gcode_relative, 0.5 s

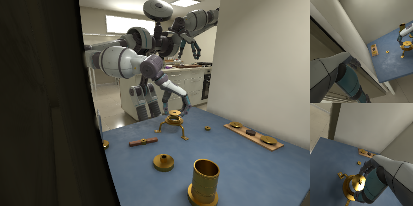R 636 -459 114, -1 0 -100, 71 71 -1, 55, tips 23 19 154, 34 96 155, 9 93 155. L 415 -27 361, 0 0 -100, -100 0 0, 119, tips 21 13 152, 30 -130 154, 6 -130 154. Base. Camera 1041 -1027 398, -65 68 -33, 72 69 1

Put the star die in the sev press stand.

T1 G91 G1 X-1.9 Y1.3 Z-12.5 A0.0 B0.0 C0.0 S39.6
